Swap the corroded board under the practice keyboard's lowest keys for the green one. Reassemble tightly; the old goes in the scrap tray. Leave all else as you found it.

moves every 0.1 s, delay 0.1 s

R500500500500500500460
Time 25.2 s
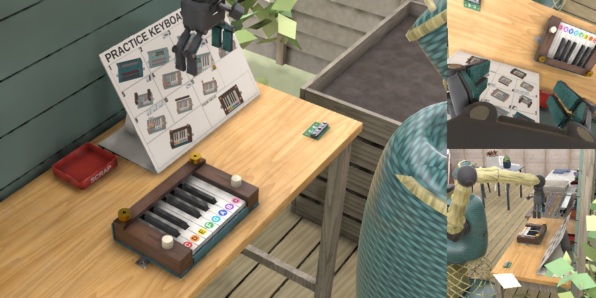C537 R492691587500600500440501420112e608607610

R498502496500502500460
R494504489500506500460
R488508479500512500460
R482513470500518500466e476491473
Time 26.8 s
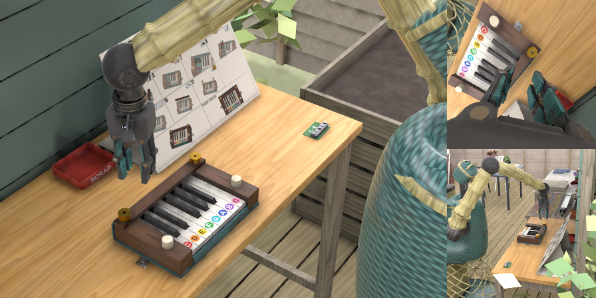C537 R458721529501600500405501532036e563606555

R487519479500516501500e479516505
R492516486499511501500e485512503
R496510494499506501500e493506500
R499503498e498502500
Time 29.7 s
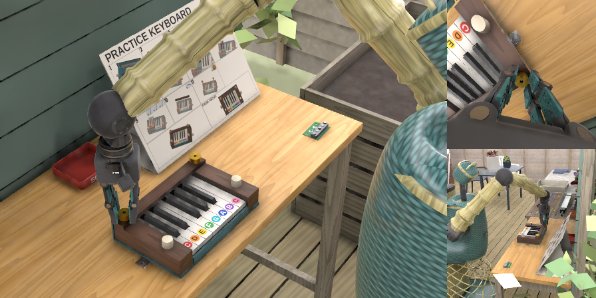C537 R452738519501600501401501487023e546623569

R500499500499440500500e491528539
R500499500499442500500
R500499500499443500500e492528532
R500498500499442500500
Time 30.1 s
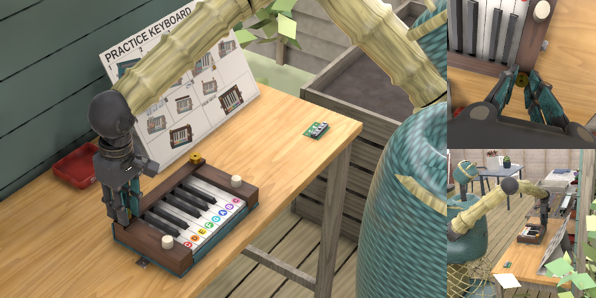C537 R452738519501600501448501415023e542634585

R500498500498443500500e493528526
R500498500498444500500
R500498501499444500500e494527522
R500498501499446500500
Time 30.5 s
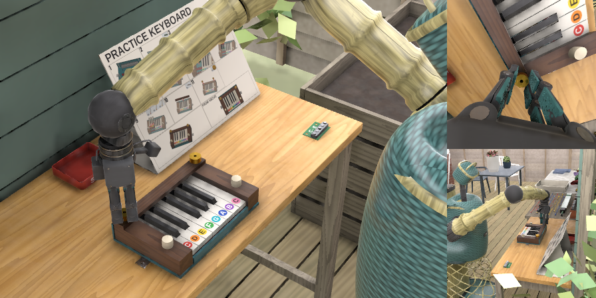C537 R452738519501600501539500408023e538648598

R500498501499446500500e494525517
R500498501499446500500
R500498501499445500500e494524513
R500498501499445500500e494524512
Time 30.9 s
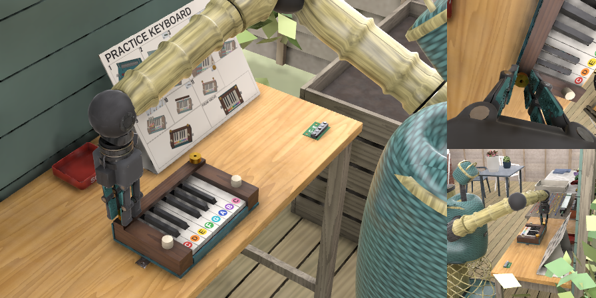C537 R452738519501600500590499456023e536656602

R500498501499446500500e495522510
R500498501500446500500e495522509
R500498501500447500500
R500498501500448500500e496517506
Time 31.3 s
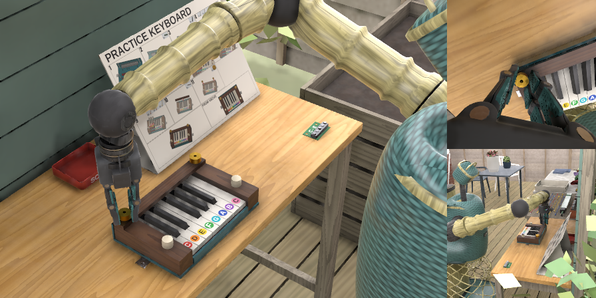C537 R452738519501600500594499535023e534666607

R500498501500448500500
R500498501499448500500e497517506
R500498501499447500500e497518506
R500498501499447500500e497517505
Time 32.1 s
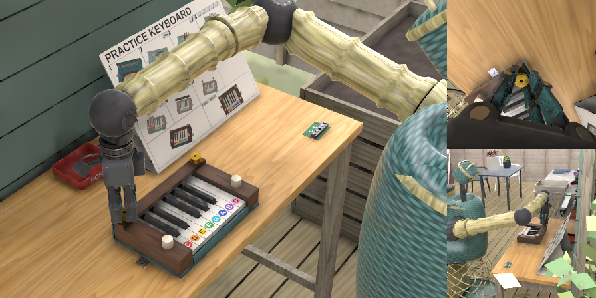C537 R452738519501600500489500599023e531679611

hold
R500498501500501500511
hold
hold
hold
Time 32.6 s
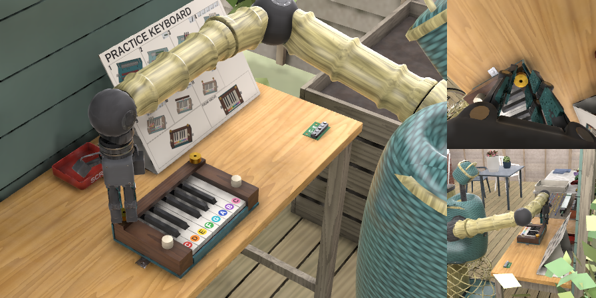C537 R452737520501600500489500599034e531679611

R500500499500505500500
R500500499500524500500e501493498
R500500499500543500500
R500500499500552500500e503484496
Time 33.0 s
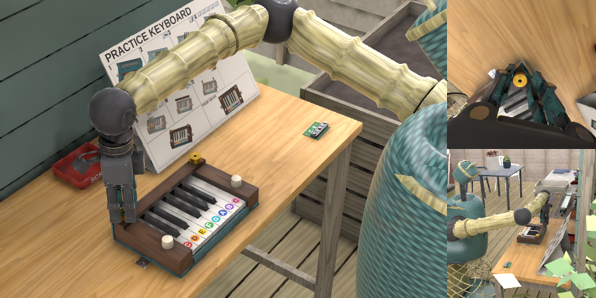C537 R452737520501600500505500600034e531677611

R501499500501553499500e503486496
R501500500500553499500
R500500500500553500500e504482494
R500499499500554500500e504482494
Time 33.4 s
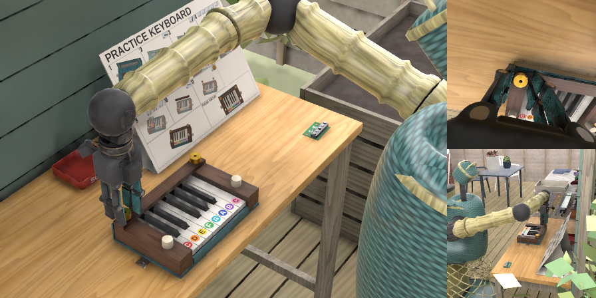C537 R452737520501600500574499568034e533670609

R500500500500553500500e504482493
R500500500501553500500e504481492
R500499499501553500500
R500499500500553500500e505479490
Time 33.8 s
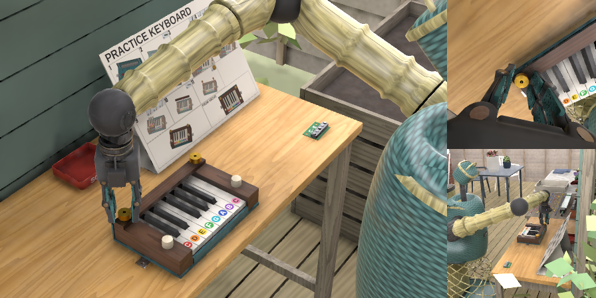C537 R452737519501600500600499494034e535662606

R500499500500553500500
R501500500500553500500e505479489
R501499499500554500500
R500500500500555500500e506477485
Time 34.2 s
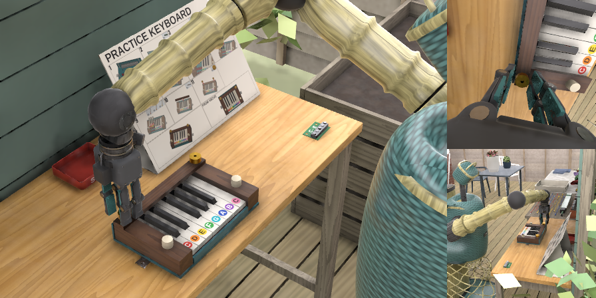C537 R452737520501600500565500424034e537652601

R500499500500555499500
R500500500500555499500e506477481
R500499500501557500500e507475478
R500500500501558500500
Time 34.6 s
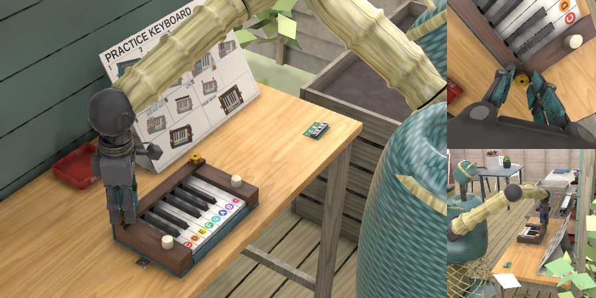C537 R452737519501600500478500403034e541639591

R500499500500558500500e508474473
R500500499500559500500e508475472
R500500500500558500500
R500500500501558500500e508476465
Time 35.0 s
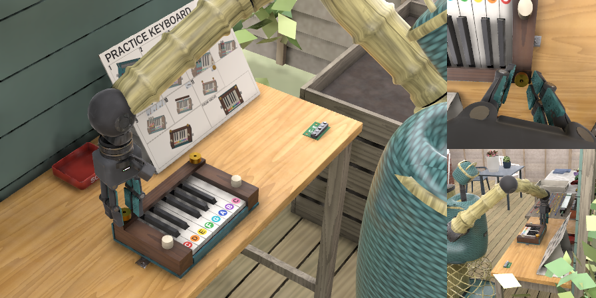C537 R452737520501600500416501445034e543631582

R500499499501558499500
R500500500500558499500e508480461
R500500500500542500500
R501499500501517501466
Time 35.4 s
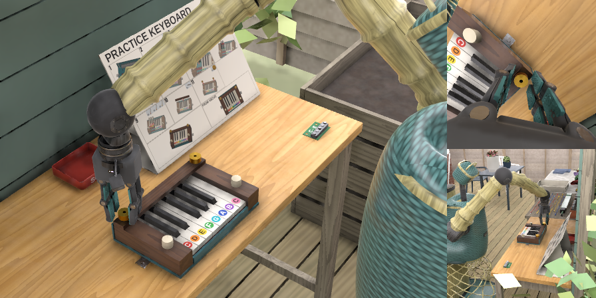C537 R452737519502600500404502529034e547621565

hold
R500500500500500500500
hold
R500500500500499500500
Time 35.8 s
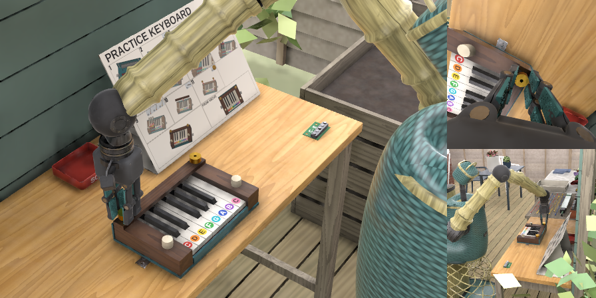C537 R452737520501600500410501543023e548619562

R500500500500482500500e496507517
R500500500500459500500
R500500500499445500500e492522541
R500500500499441500500
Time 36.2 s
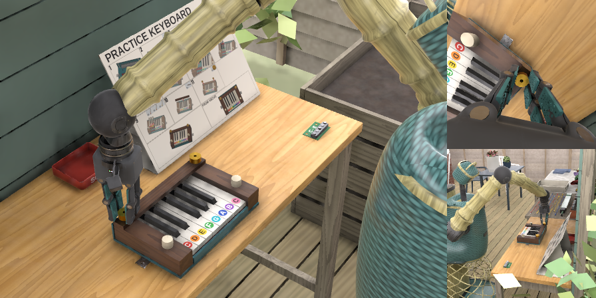C537 R452737520501600501401501516023e547621567

R500500500498440499500e491527541
R500500500498441499500e490529539
R500499500499441500500e491529535
R500499500499441500500
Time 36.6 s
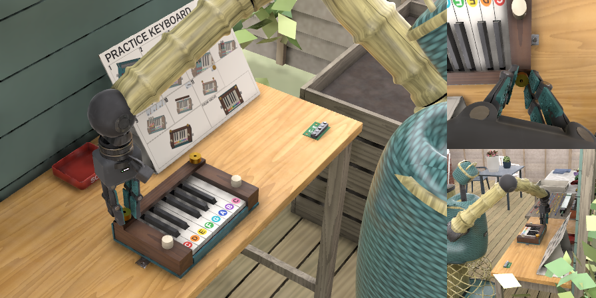C537 R452737519501600501425501434023e543632583

R500499500499442500500e492529528
R500499500499444500500
R500499500499444500500e493527523
R500499501499445500500
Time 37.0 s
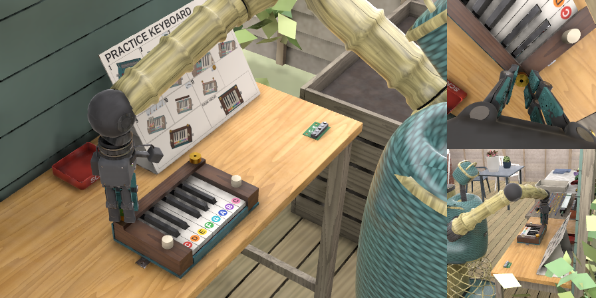C537 R452737519501600501512501401023e538647597

R500499501499445500500e494526519
R500499501499446500500
R500499501499447500500e495524514
R500499501499447500500
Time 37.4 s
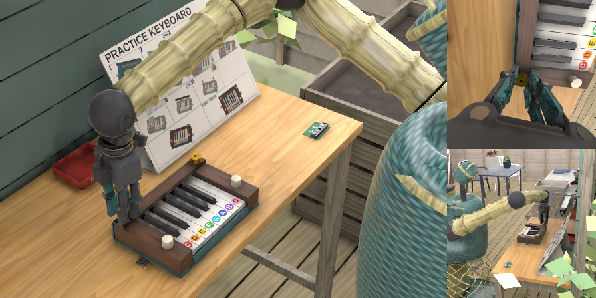C537 R452737519501600501581500441023e536657603

R500499501499447500500e495523511
R500499501500447500500e495523510
R500499501500446500500
R500499501499447500500e496519508
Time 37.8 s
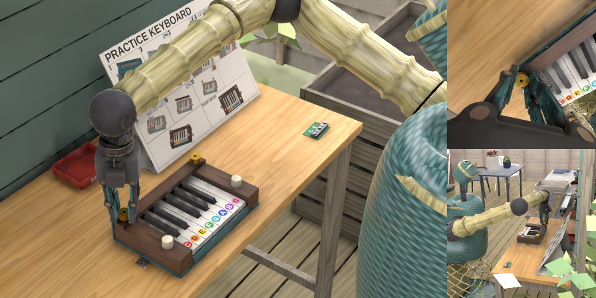C537 R452737519501600500599499516023e534666607

R500499501500447500500e496520508
R499499502500447500500
R499499502500447500500e497517505
R499499501500447500500
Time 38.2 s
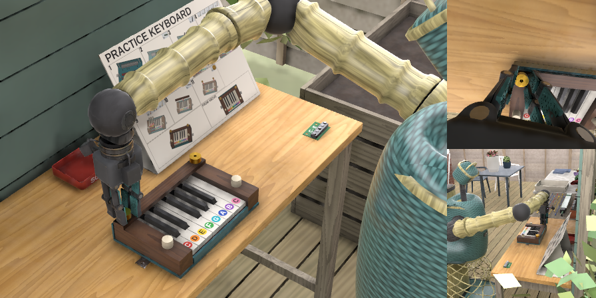C537 R452737519501600500557499582023e532674610

R499498501499446500500e497516504
R499498501499455501500
R499498502499476501500
R499499501500493500500e500502501
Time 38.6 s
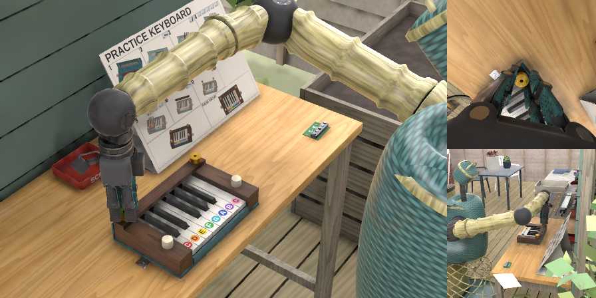C537 R452737519501600500491500600023e531679611

hold
hold
R499499501500500500511
hold
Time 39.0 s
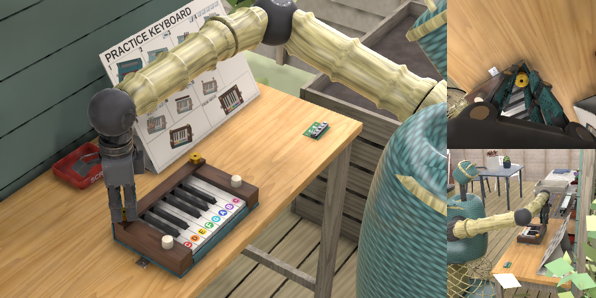C537 R452737519501600500489500599023e531679611

hold
hold
R501500499500509500500
R501500499501529500500e502492499
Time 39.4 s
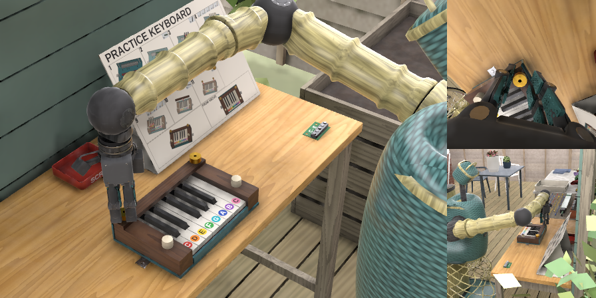C537 R452737520501600500490500600034e531678611

R501499499501546500500e503488498
R500500499500553500500e504484497
R500500500500553500500e504484496
R500499500500553500500e504484496
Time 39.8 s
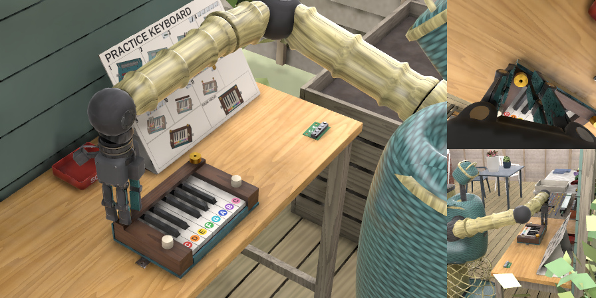C537 R452737519501600500546499589034e532674610

R500500500501553500500e504483495
R500499499500553500500
R500500500500553500500e504481493
R500499500500553500500e504482493
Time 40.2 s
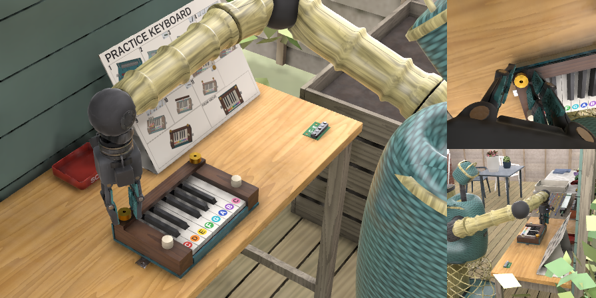C537 R452737519501600500598499520034e534664607

R500500500500554500500e504481492
R501500500500553499500
R501499500500553499500e505479489
R500499500501554500500e505479488
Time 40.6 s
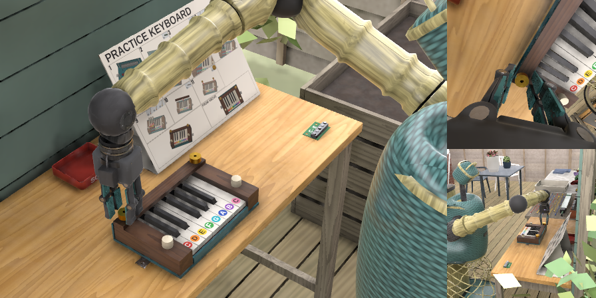C537 R452737520501600500588499453034e536658604

R500500499501555500500
R500499499500555500500e507475484
R500499500500555500500e507477484
R500500501500556500500e507476481
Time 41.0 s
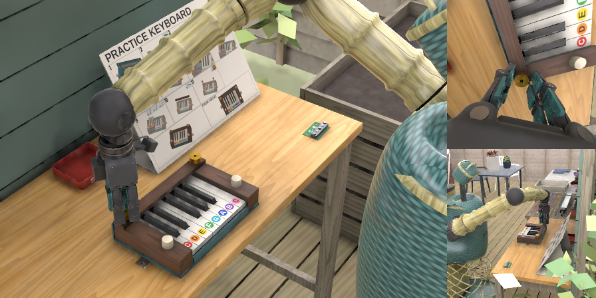C537 R452737519501600500526500403034e538648598

R500500500501557500500e507474478
R501499499501558499500
R500499500500559500500e508473473
R500500499500559500500
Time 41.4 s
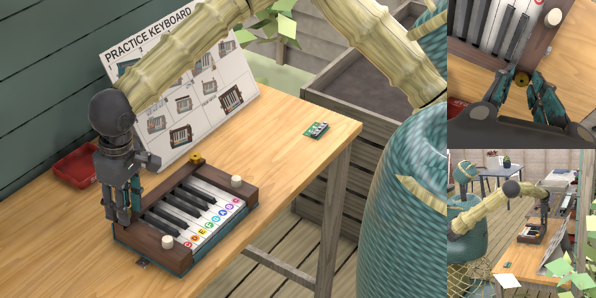C537 R452737520501600501444501417034e541636588

R500500500500559500500e508475469
R500499499501558500500e508477467
R500500500501559500500
R500500500500556500500e508480462
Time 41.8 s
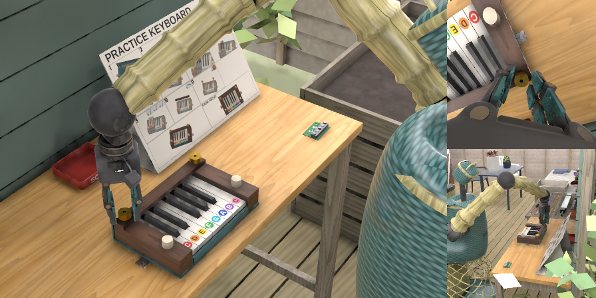C537 R452737519501600500401501490034e545626575

R500499500500536500500
R500500501500514500466
R500500501
hold
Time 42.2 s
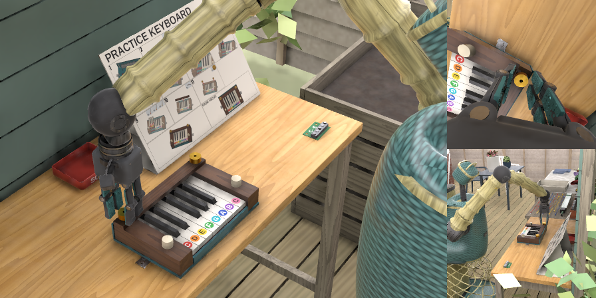C537 R452737520501600500410501544030e548620564

hold
R500499500500497500500
R500499500500478500500e497508517
R500499500500455500500
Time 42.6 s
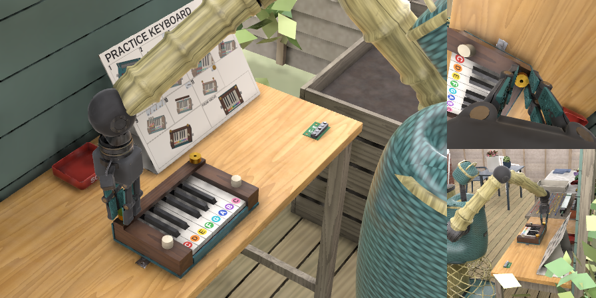C537 R452737519501600500409501542023e548620564

R500499500499444500500e492522539
R500499500499441500500
R500499500498441500500e491527540
R500499500498441500500e491529538
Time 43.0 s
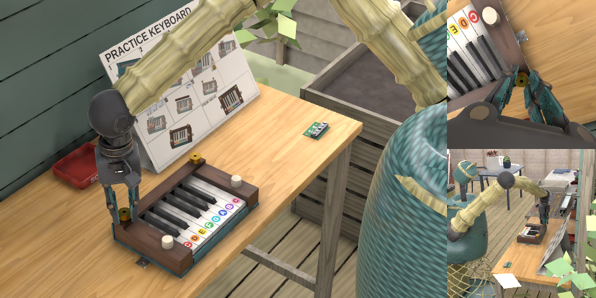C537 R452737519501600501405501468023e544628577

R500498500499441500500e491529534
R500498500499441500500
R500498500499443500500e493528526
R500498500499444500500
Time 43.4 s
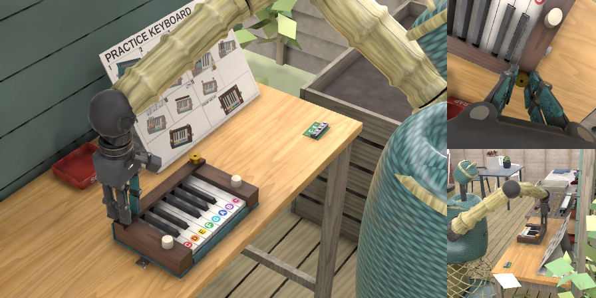C537 R452737519501600501464501407023e540639591

R500498501499445500500e494526521
R500498501499444500500
R500498501499445500500e494525517
R500498501499446500500
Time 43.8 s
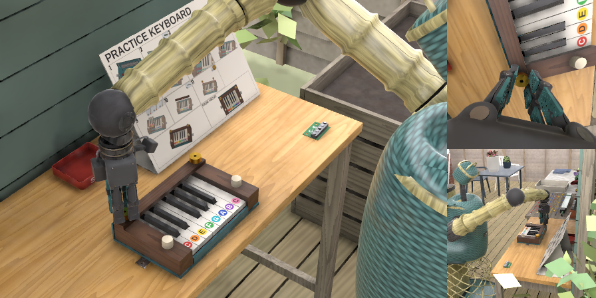C537 R452737519501600501555500416023e537653601

R500498501499447500500e495524514
R500498501499446500500
R500498501499447500500e495522510
R500498501500447500500e495522509
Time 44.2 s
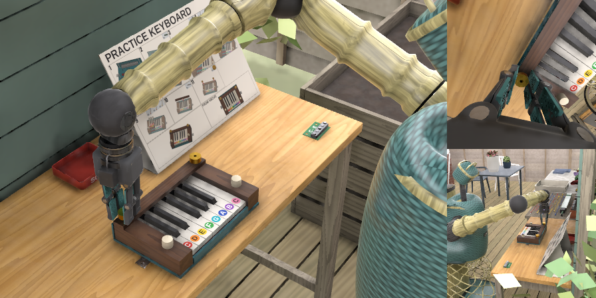C537 R452737519501600500596499471023e535660605

R500498501500447500500
R500498501499446500500e496518507
R500498501499447500500e496519507
R500498501500446500500e496518505
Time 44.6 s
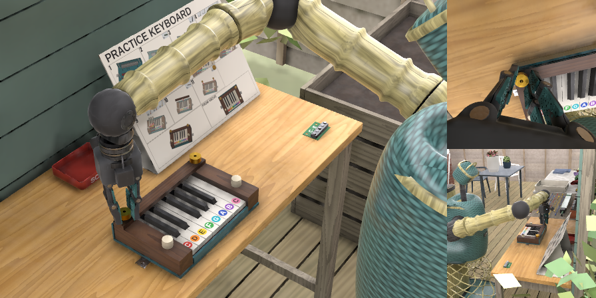C537 R452737519501600500583499556023e532671609

R500498501500446500500e497517505
R499498501500447500500
R499498501499447501500e497514503
R500498501499459501500
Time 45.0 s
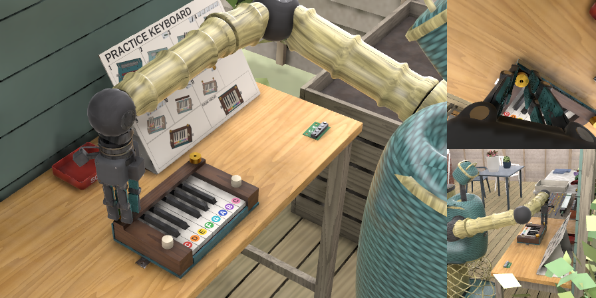C537 R452737519501600500517499598023e531678610

R499498502500479500500
R499498501500495500500
hold
hold
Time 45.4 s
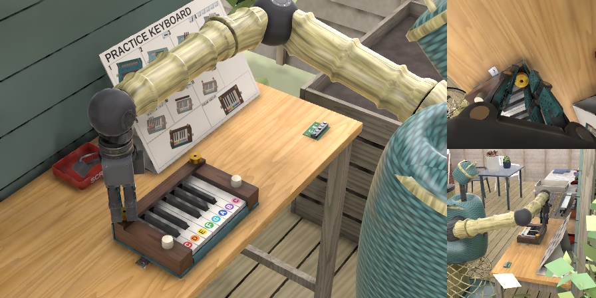C537 R452737519501600500489500599023e531679611

R500498501500501500511
hold
hold
R500500499
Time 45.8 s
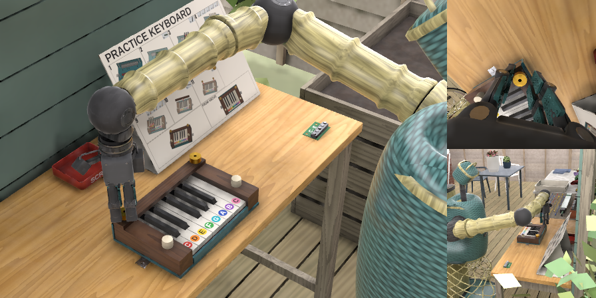C537 R452737520501600500489500599034e531679611

R500500499500512500500e500499500
R500500499500533500500e501494499
R501500499501548500500e503488498
R501500499501552500500
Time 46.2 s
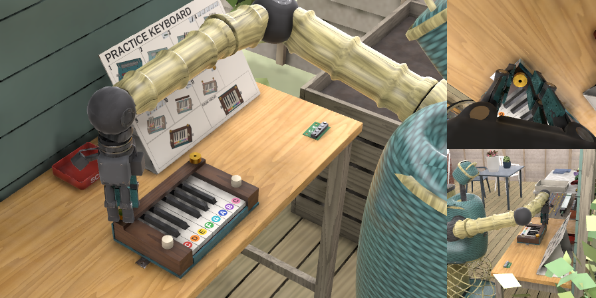C537 R452737520501600500531500595034e531676610

R500500500500553500500e504483496
R500499500500554500500e504484496
R500500500500553500500e504483495
R500499499500553500500e504482494
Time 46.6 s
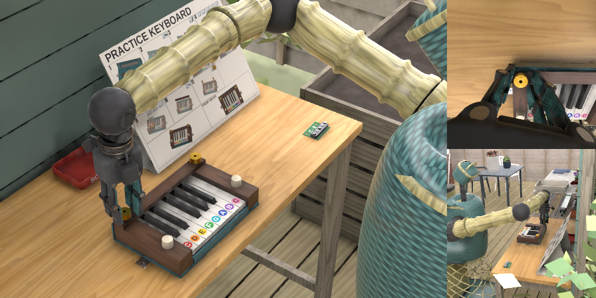C537 R452737520501600500585499553034e533671609

R500499500501554500500e504482493
R500499500500553500500
R500500500500553500500e505480492
R501499500500554499500
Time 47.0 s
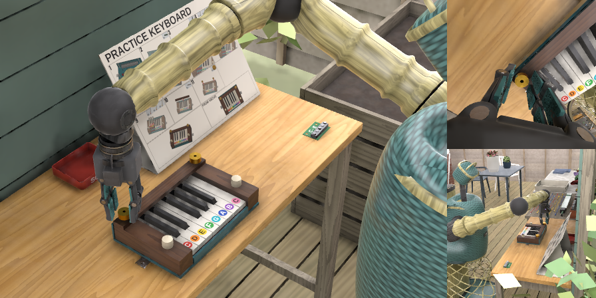C537 R452737520501600500597499477034e535662606

R500500500500554499500e505479489
R500500500501554500500e505479489
R500500499501554500500
R500499499500555500500e507475485
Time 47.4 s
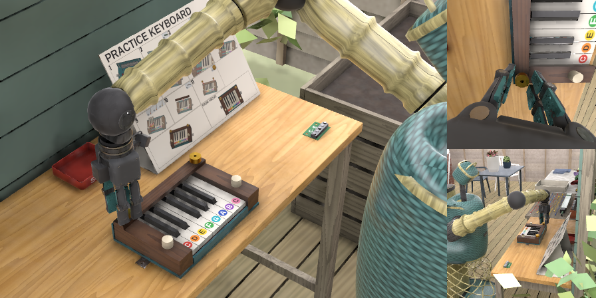C537 R452737520501600500550500414034e537653601

R501499499500556500500e507477484
R500500501500556500500
R500499500500556500500e507475479
R500499499501556500500
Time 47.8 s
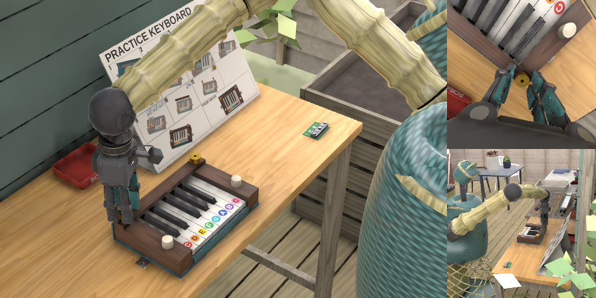C537 R452737519501600500460500408034e541640592

R500500500501557500500e507475475
R500499499500558500500
R501500500500559500500e508475470
R501500500500558500500
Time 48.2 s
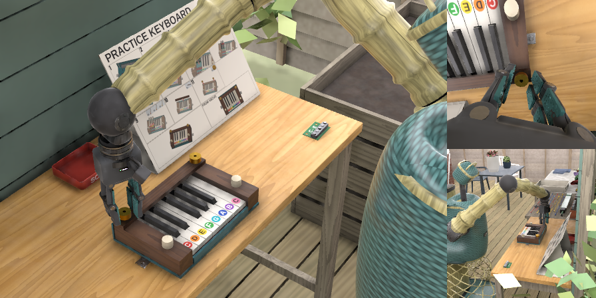C537 R452737519501600500404501471034e544629579

R500500500500559500500e508477464
R500499500500554500500
R500499500500534500500
R500499500500512500466
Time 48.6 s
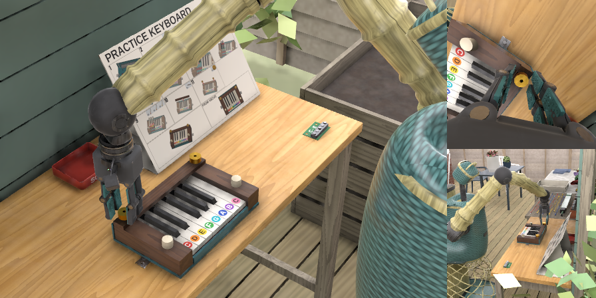C537 R452737520501600500408501540034e547621568

hold
hold
R500500500501500500500
R500500500501496500500e498504505
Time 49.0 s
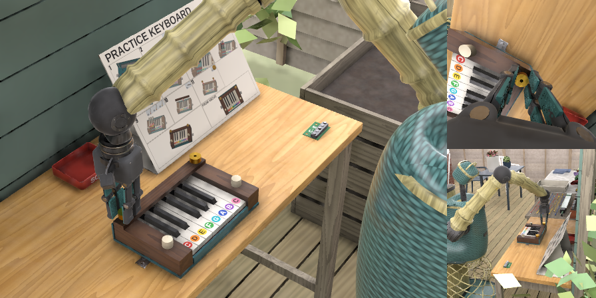C537 R452737519501600500410501543023e548620565

R500500500500475500500
R500500500499454500500
R500500500499444500500e491523538
R500500500499441500500
